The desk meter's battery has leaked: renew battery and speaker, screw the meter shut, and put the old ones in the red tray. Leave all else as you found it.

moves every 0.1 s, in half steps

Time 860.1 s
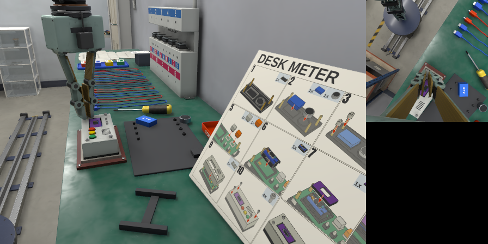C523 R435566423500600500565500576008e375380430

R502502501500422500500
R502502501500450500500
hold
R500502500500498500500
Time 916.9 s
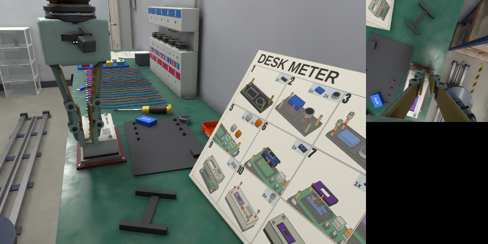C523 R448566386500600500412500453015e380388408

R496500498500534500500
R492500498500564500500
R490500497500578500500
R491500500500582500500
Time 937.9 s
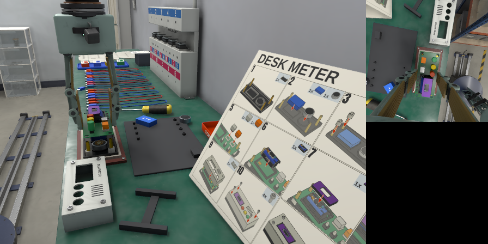C523 R447565408500600500405500468066e379385421

R542486440502514501500
R554494424500516500500
R562500415498516499500
R562500415497516496500
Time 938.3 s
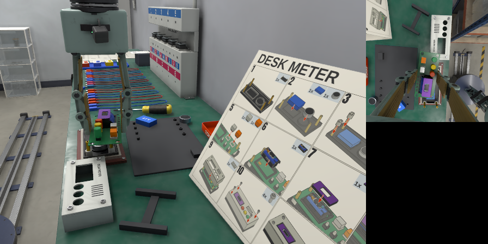C523 R459562392498600501402499480066e383390412

R560500414497516496500
R560500414497516496500
R563502413497516496500
R563504413496516498500
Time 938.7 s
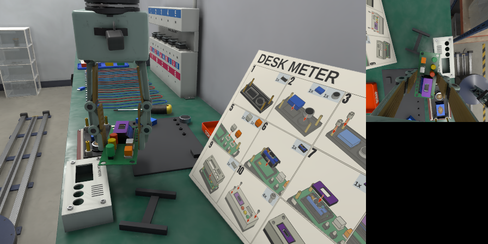C523 R472562373498600502400499492066e389400401

R562506415497516496500
R561510416496516495500
R557520419496516495500
R553530426496516495500
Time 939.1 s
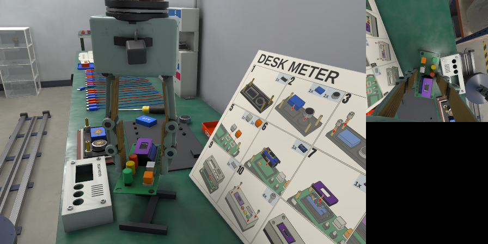C523 R485564354498600502400498505066e396414390

R538538448497514496500
R522540471497512496500
R509542487
R502540496
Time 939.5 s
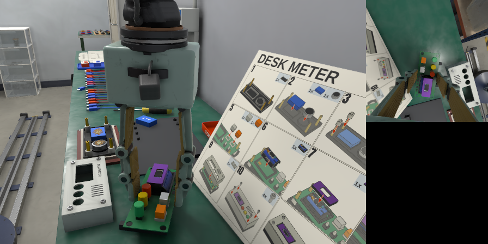C523 R491573346499600501401499513066e401424385

R501530503
R501522503
R500514500
R500508500
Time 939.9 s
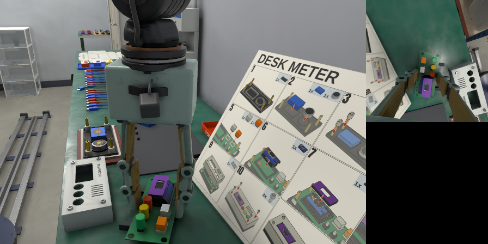C523 R491579346500600500401500513066e402426385

R500504500
hold
hold
R500500500
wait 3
R500500500500500500515
hold
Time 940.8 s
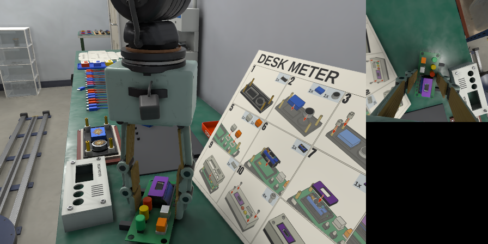C523 R491579346500600500401500513069e402427385

hold
hold
R500496500
R500484500
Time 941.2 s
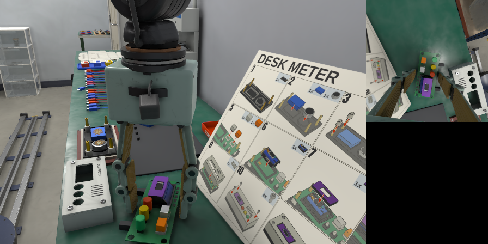C523 R491578346500600500401500513082e402426385

R500468500
R500450500
R497444505500500500464
R489448517500496500500
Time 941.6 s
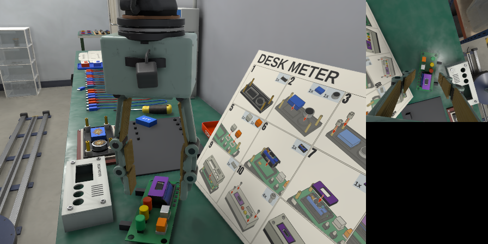C523 R490567347500600500401500513082e399421386

R475460536500490500500
R458472560499488502500
R447480576499486502500
R445490586501486503500
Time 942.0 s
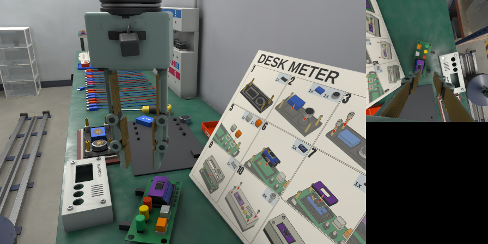C523 R481562361501600499400501503046e393408394

R442494587503486504500
R442498587503484504500
R442500587503484504500
R442500587503486504500
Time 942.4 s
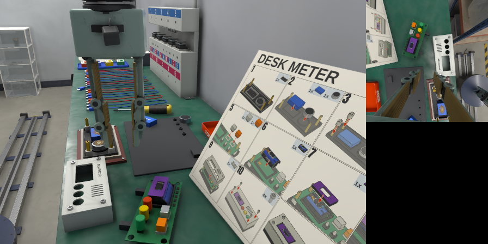C523 R468562380501600499400501491046e387396405

R443500585503486504500
R443500585503486504500
R442500587503486504500
R442500587503484504500
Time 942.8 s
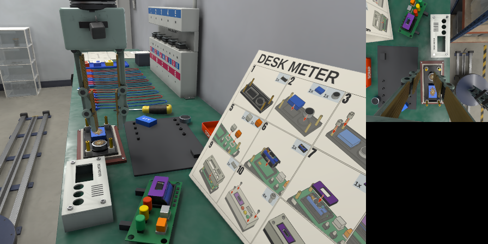C523 R456561399501600499402501481046e381387416

R445500582503484504500
R451504574503486504500
R460506560503486504500
R473510540503488504500
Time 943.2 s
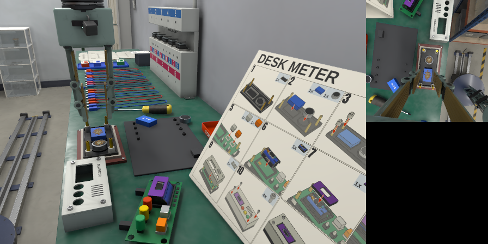C523 R446562414501600499405501470046e377382425

R485512521503492504500
R495508509
hold
hold
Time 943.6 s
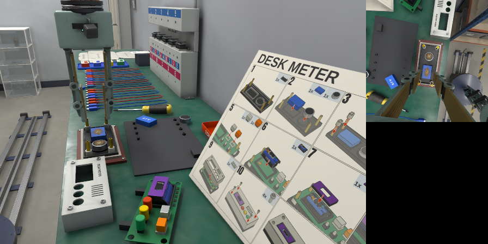C523 R444564416500600499405500468046e377382426

hold
R500520500
R500540500
R501548498
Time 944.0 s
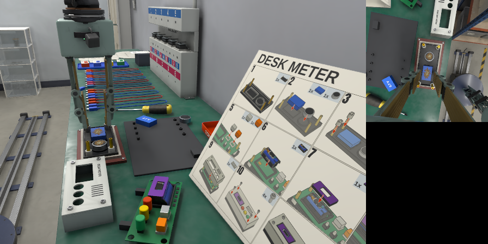C523 R445569415499600500405499468046e380385426

R498538499
R500528500
R500518500
R500508500
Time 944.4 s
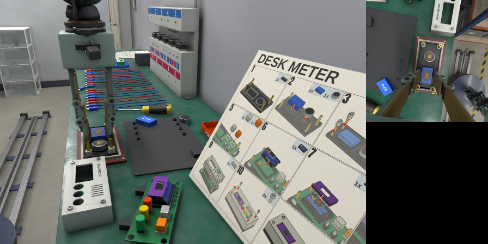C523 R444575415499600500405499468046e384389425

hold
hold
R500500500500500500486
hold
hold
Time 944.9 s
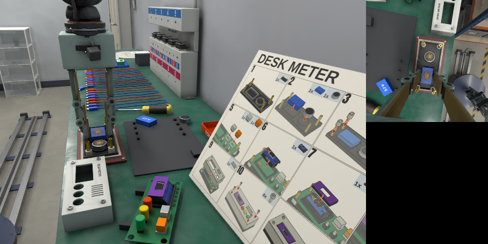C523 R444575415500600500405500468043e385389425

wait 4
R500500500500500500496
hold
hold
R500494500
R500486500
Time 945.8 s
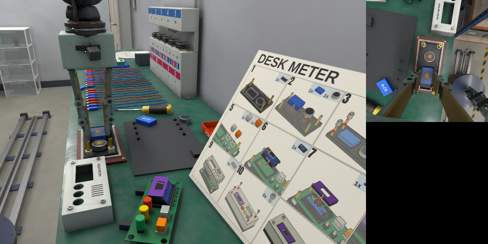C523 R444575415500600500405500468035e384389425

R500476500
R500466500
R500458500
R502452501
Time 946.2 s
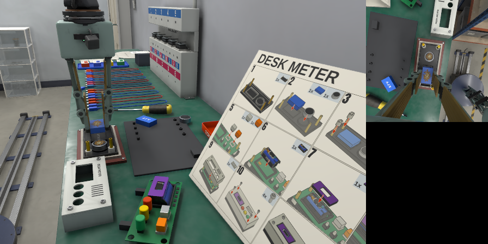C523 R444568415500600500405500468035e380384426

R519460503
R541472508
R571486511500502500500
R591494515
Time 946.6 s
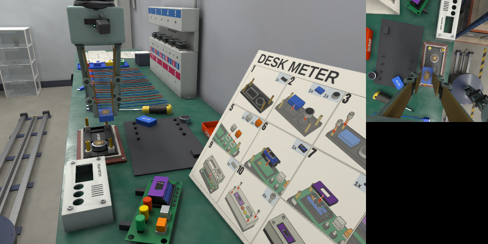C523 R451561416499600500405499468035e380384427

R601496518501502498500
R601500518
R602502516500502496500
R602502516
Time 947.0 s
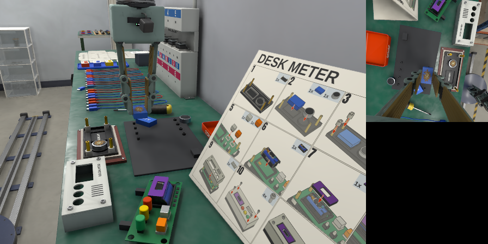C523 R475560420498600500405498470035e391395430

R603502519
R601502518501502494500
R602502516
R602504516500502496500
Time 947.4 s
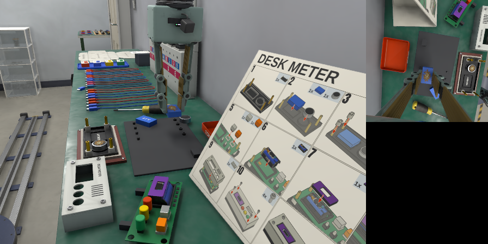C523 R497560424498600500404498471035e402408432

R603508519500502496500
R601514518
R596522515499502493500
R588530513
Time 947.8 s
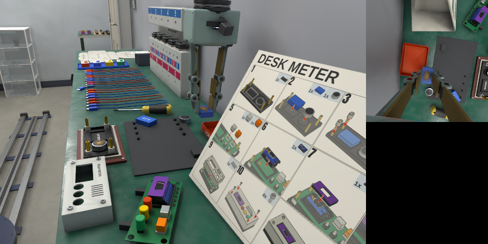C523 R519563428497600500404497472035e415427434

R564538510501502494500
R538544506
R517544502
R504538500
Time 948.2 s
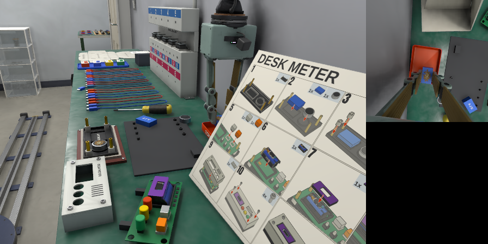C523 R529571429499600500404499473035e421440435

R500530500
R498520499
R500514500
R500510500
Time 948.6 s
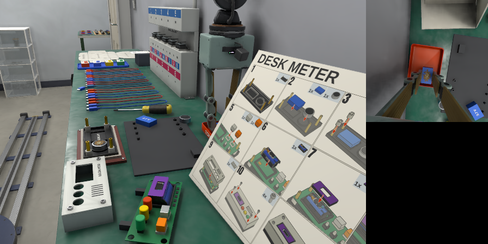C523 R529577429500600500404500473035e422442435

hold
hold
R500502500500500500511
hold
hold
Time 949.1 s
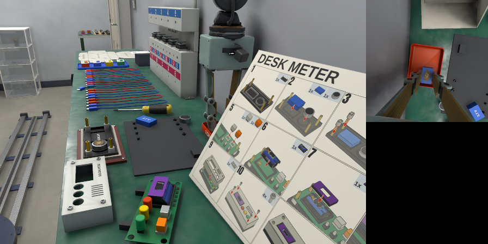C523 R529577429500600500404500473035e422442435

hold
hold
hold
R500490500
